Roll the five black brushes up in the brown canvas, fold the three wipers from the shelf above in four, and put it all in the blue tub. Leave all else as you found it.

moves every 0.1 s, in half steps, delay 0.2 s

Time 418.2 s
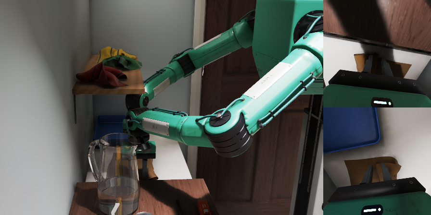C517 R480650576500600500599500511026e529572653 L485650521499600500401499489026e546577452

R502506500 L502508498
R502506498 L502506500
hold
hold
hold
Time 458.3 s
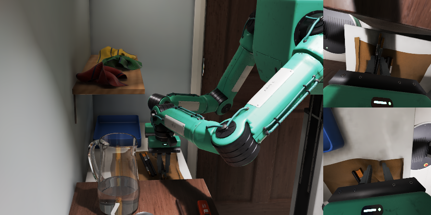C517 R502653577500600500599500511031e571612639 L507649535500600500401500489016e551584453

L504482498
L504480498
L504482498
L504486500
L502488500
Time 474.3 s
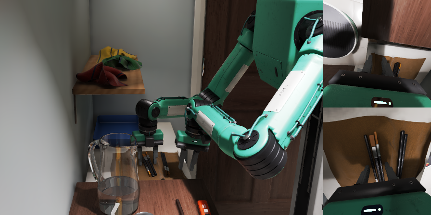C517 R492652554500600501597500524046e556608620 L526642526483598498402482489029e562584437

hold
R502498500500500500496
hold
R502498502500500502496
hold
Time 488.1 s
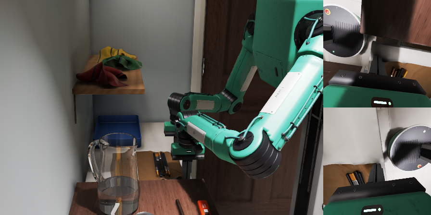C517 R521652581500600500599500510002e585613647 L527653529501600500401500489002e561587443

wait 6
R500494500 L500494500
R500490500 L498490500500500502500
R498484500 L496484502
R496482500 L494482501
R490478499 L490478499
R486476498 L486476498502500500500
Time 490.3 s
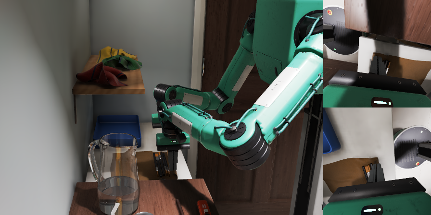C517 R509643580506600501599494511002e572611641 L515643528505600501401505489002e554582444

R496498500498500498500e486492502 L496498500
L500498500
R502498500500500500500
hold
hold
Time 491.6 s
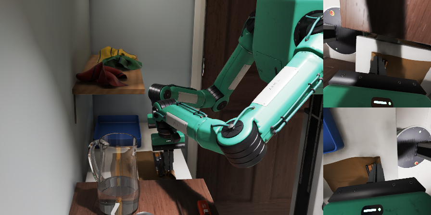C517 R506643579508600501599492511002e567609642 L512643528508600501401508489002e553581446

R492502499501500494500e475486503 L492502499500500496500
R488504499501500494500e474486501 L488504499501500492500
R486506500501500492500e470486496 L486506498501500490500
R482506500501500490500e466484494 L484506498501500490500
R482506498501500490500e467484492 L482506498501500492500
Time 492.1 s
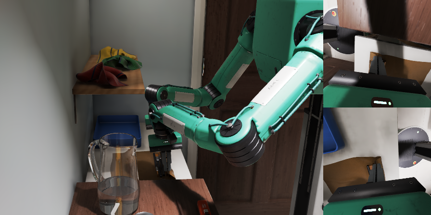C517 R505644579512599501599488511002e563606643 L510644527512599502401512489002e552581447

R484506498501500490500e469484492 L482506496501500492500
R486506498501500490500e471484493 L484508496499500490500
R488508499501500490500e471484493 L486508498501500490500
R488508499501500492500e473484493 L488508499501500492500
R488506499501500492500e475484493 L490508499501500492500
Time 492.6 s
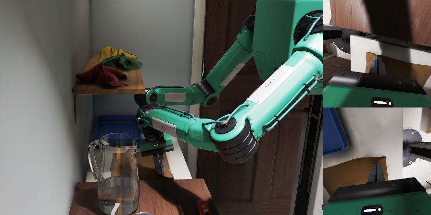C517 R500646579522598503597478510002e554602642 L505646527522598502403522490002e549581451

R492506497499500492500e477484493 L492506499501500492500
R494504499501500494500e478486495 L494504497501500494500
R496504500500500496500e482486498 L496504500500500496500
R496502500e484488500 L498502500
Re490492499 L500500500
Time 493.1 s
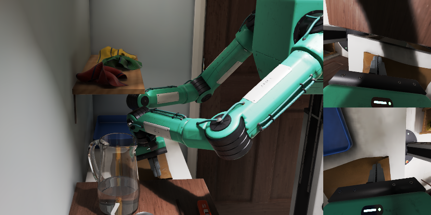C517 R497648578529596503595470510002e548598641 L502649526529596503405529490002e547581455

hold
hold
R502498500500500498500
hold
L500498500500500498500
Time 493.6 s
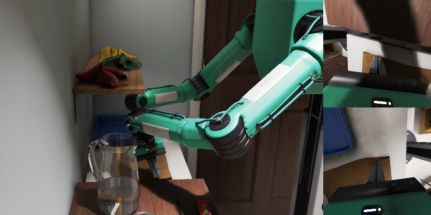C517 R496649578530595503595470510002e547596642 L501649526530595503405530490002e547581456

hold
hold
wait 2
L502498498
L504498496
hold
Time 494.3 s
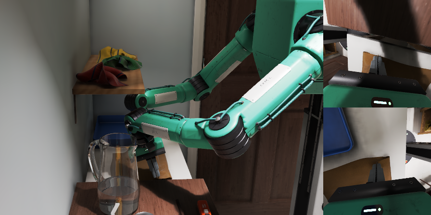C517 R496649578531595503594469510002e546596641 L501649527531595503405531490002e546581456

hold
hold
R502498500500500500510 L502498500500500500510
R502498500500500500507e492492503 L500498500500500500506
Re489490505
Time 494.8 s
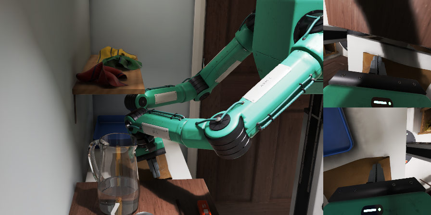C517 R496649578531595503594469510002e546596641 L502649526531595503405531490002e547581456

R500498500500500502497
R502498500
R502498500500500500507
R502498500
L502498500
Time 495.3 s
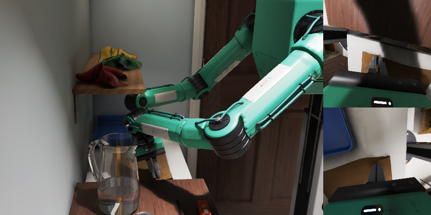C517 R496649578530595503595469511002e546595643 L501649526531595503406531490006e547581456

R502498500500500500506 L502498500500500502507
R502496500 L502496500
R502494500500502502511 L502494500500500502506
R502492498 L502492500
R506490499501500506513 L504488500499500506505
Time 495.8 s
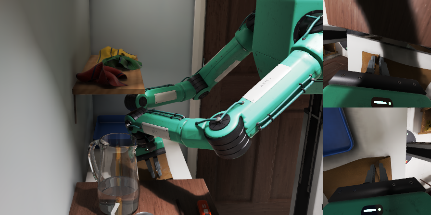C517 R496649578531595503595469511014e545595642 L501649526530595503405530490013e547581456

R506484499501500510500 L506484501499500510500
R508482497499500512507 L510482501499500512500
R509482493498500514500 L516482500498500516500
R511484489498500514505 L520482498497500522500
R512488485498500514500 L525484497497502524500
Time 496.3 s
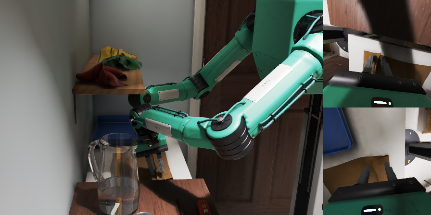C517 R497646578524597503597476510045e547595645 L502646527524597503403524490024e548580453

R513492479499500512505 L529488497497502526503
R511494475499500510500 L535492496497500528500
R509496471499500510505 L539494497496500532500
R509498471499500510500 L539494497496500532500
R511500471499500508506 L539496495496500532500
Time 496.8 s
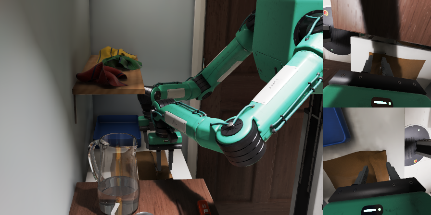C517 R499643573512599501599488510055e549597646 L509642526500600500401500490027e553580444

R509500473499500508500 L539494497496500532500
R509500473499500508500 L538496498496500530500
R509500475499500508500 L536496500496500532500e520510488
R509502477499500508500 L534496504496500532500
R506502481 L531496510496500532500
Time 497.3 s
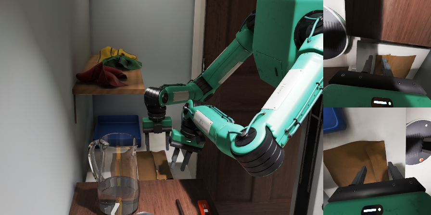C517 R501643566504600500599496510066e550599643 L519641525470595497405470490027e561583437

R506504485500500502500 L529498513496500532500
R504506486500500502500 L526500519496502532500
R503506490 L522500521496500530500
R503504492 L518498518497500526500
R503502494 L516498514498500520500
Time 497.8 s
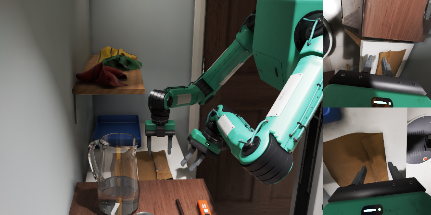C517 R503644560500600500599500510066e551600640 L527641528443582494419442492027e567589438

R502502496 L511498511498500514500
L507500507499500508500
L504500502500500504500
hold
hold
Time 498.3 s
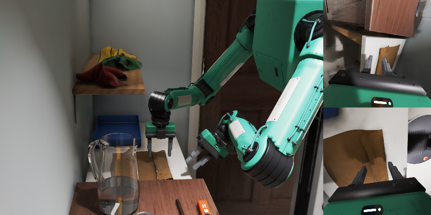C517 R503646559500600500599500510066e551601639 L530641531430571493429429493027e569593442

hold
hold
R502500500 L490496501500500500503
L478494499500500498506
R502502498 L466492500e478484499
R502504498 L454490501500500496500
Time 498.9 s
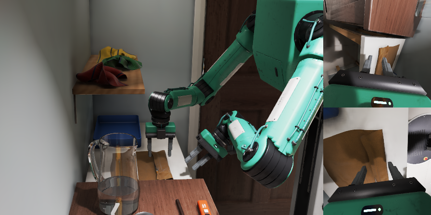C517 R503646559500600500599500510066e551601639 L529640531430571492430429493034e569593442

R504506500 L439488501501500494500
R504508502500498500500 L432490500501500494504
R504508502 L428492500500500496500
R504506500 L426496497500500496500
R504506500 L426504495500500496500e471478507
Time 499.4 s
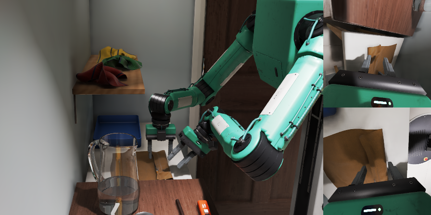C517 R504648559500600500599500511066e551601639 L513638531433574493427433492037e562589443

R502508498 L426510495e473478509
R502508500 L430516496500500498500
R504508500 L436522494500500498503
R504510500 L446524494500500498500
R502508500 L456520495
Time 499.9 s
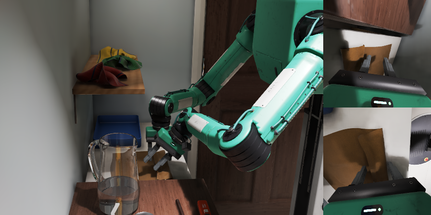C517 R504650559500600500599500511066e552601639 L492642530435576493424435492037e555584446

R502506500 L470516496
R502504500 L482514498
R502502500 L492508499
hold
hold
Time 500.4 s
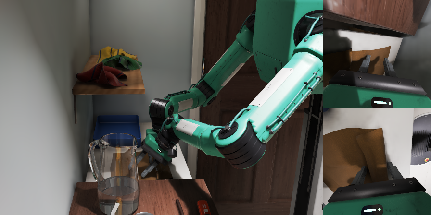C517 R504652559500600500599500511066e553602639 L483647529436576493424436492040e553584449

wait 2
L502500500
L502502500
L502502500
hold
L500500500
hold
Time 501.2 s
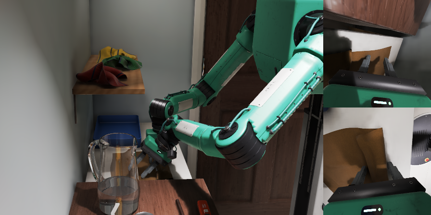C517 R504652559500600500599500511066e553602639 L483648529436576493424435492040e553584449

L502500500
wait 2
R504498500500500500497
L502500500
R504500500500500500497
R504500498
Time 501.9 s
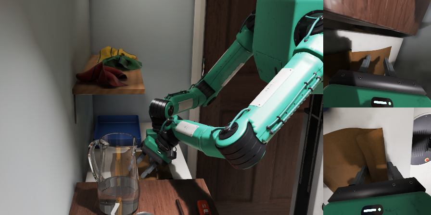C517 R504652559500600500599500511062e553602639 L483648529436576493424435492040e553584449

R504498498500500500497 L502502500
R504498500
R504498500500500500497
L502500500
R504498500500500500497
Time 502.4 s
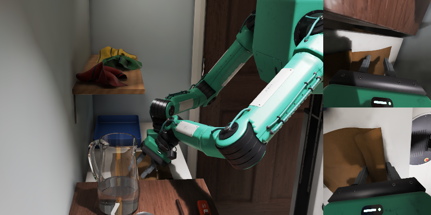C517 R505653559500600500599500511056e553602639 L483648529436576493424435492040e553584449

hold
R504500500500500500497
R504498500
R504498500500500500497
R504498500
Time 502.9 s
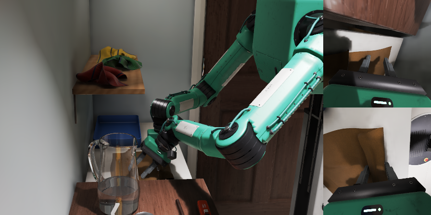C517 R505653559500600500599500511048e553602639 L483648529436576493424435492040e553584449

hold
hold
hold
hold
hold
hold
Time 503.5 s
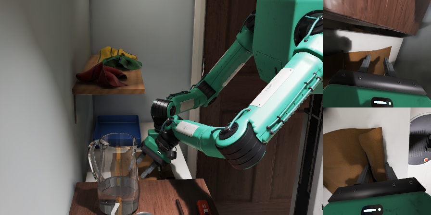C517 R506653559500600500599500511046e553602639 L483648529436576493424435492040e553584449

hold
hold
hold
hold
hold
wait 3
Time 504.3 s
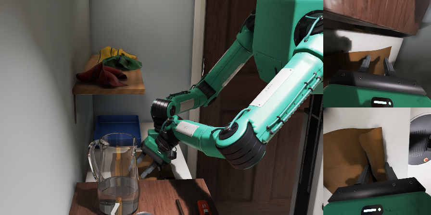C517 R506653559500600500599500511046e553602639 L483648529436576493424435492040e553584449

L502502500
hold
L502500500
hold
hold
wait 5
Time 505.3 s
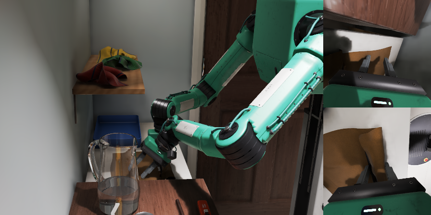C517 R506653559500600500599500511046e553602639 L483648529436576493424435492040e553584449

hold
hold
hold
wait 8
R502498500500500502497
R502498500500500502496
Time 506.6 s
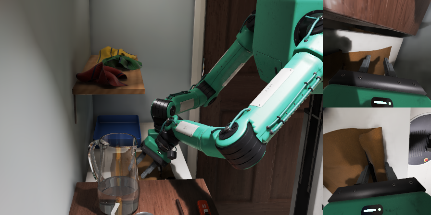C517 R506653559500600500599500511045e553602639 L483648529436576493424435492040e553584449

hold
hold
hold
R500498500500500500508
hold
R502498500
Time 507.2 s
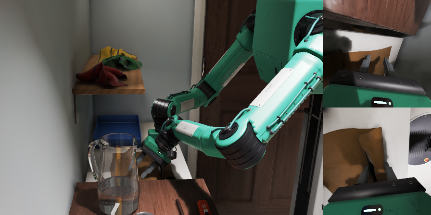C517 R506653559500600500599500511044e554602639 L483648529436576493424435492040e553584449

hold
hold
hold
hold
hold
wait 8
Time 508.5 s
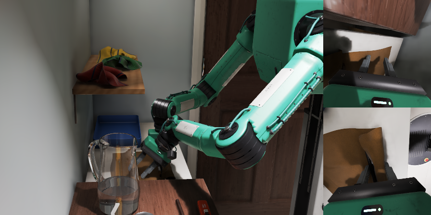C517 R506653559500600500599500511045e554602639 L483648529436576493424435492040e553584449

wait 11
L504494500
L508486499
R502498500500500498500 L514476500
R504496500500500496500 L522470499
R506494501501500492500 L532462500
R506494501502500486500 L542458501502500502500
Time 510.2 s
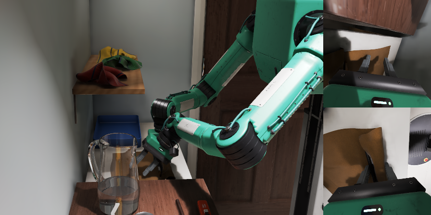C517 R506652559501600500599499511045e554602639 L485645529436576493424436492040e554584448

R508492501502500480500 L552458502502500504500
R512490499503500476500 L560460503499500506506
R514488502503500472500 L568466508499500506500e509502491
R514488502504500470500e472486481 L571472510500500504503
R514488500504500468500e463478486 L569476514500500504500
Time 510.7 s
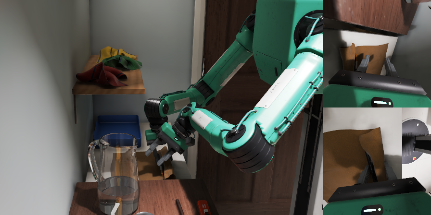C517 R508651559518598502598482511045e551601636 L498634530433574493426433492046e557583443

R514488502504502468500e463474488 L568482520500500504500
R516488502504502468500e465474488 L565488526500500504500
R516490502502500468500e467474486 L561496527
R514490502502500468500e468476484 L555500531500500502500
R514490502504500470500e470476482 L547504532
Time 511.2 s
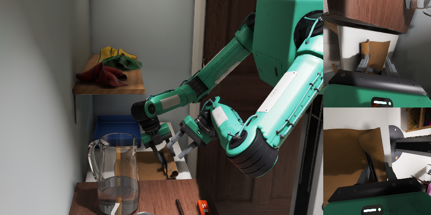C517 R512648559546588505588453509045e543596632 L517629534431572493429430492050e560587444

R514492502503500474500e474478483 L535506528
R510492501503500478500e476478485 L525506525
R508494501502500482500e481482488 L520506520
R506496501501500488500e487488490 L514504514
R504496500
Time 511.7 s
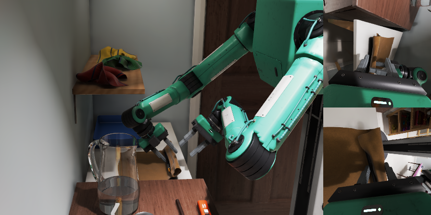C517 R515646560567574508573432508045e535590628 L527631542430571493429430492050e561593452

hold
L502498500
hold
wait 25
L493508509500500502497
L482518518
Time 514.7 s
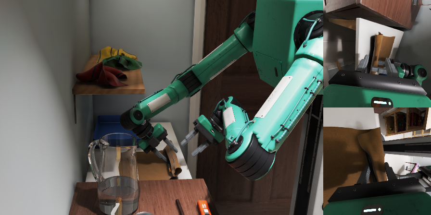C517 R515646560570571508571430507045e534589628 L528631543430571493429430492050e561594454

L475526523
L471530525
L474528517
L477524509
L480520502500500500500
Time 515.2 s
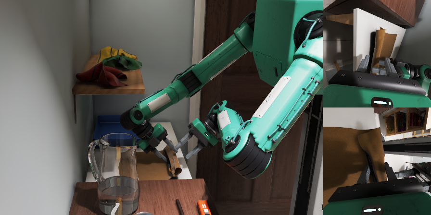C517 R515646560570571508571430507045e534589628 L522637548430571493430429492047e560595458

L482518500
L484518500
L484516498
L486512498
L492508499
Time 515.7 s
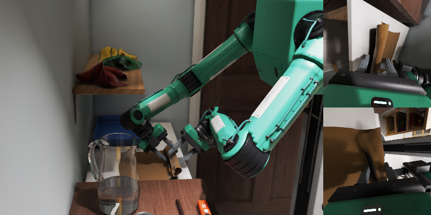C517 R515646560570571508571430507045e534589628 L516643549430571493430429492047e560596460

L498504500
L500502500
hold
L502498500
hold
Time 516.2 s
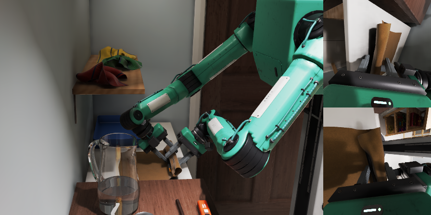C517 R515646560570571508571430507045e534589628 L514646549430571493430429492047e560596460

L502498500500500500497
L502498500500500500496
L504500500
L504500500500500500497
L504500500
L504500500500500500497
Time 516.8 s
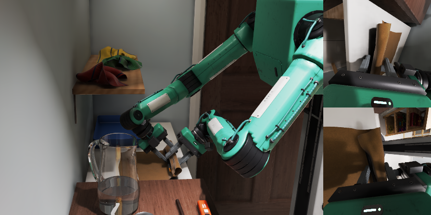C517 R515646560570571508571430507045e534589628 L514646549430571493429430492043e560596460

L504500500
L504498500500500500497
L502498500
L502498500500500500497
hold
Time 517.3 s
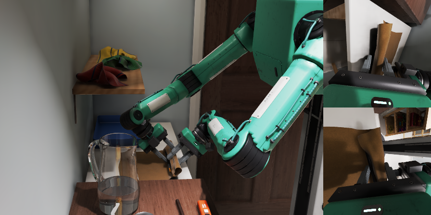C517 R515646560570571508571430507045e534589628 L515646549430571493429430492034e560596460

L502500500500500500497
hold
L502498500500500500497
hold
L500498500500500500497
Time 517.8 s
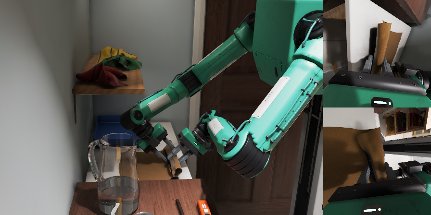C517 R515646560570571508571430507045e534589628 L515646549430571493429430492028e560596460

hold
L502498500500500502497
hold
R502498500500500498508 L502500500500500500497
hold
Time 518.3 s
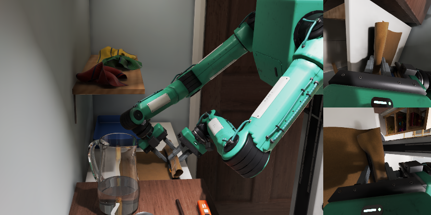C517 R515646560570571508571430507045e534589628 L514646549430571493429430492021e560596460

hold
hold
hold
R502496500500500500509
Re494492501
R504496500500500500510 L502498498500500500497
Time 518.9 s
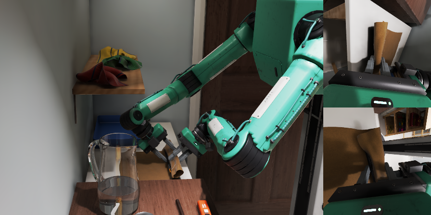C517 R515646560570571508571430507045e534589627 L514646549430571493429430492018e560596461

R504496500498500500506e490488503 L502498498500500500496
R504496500498500500505e487484505
R504494500500500500500e488486503 L500498500500500502497
Re490488501
R500492498 L502498500500500500496
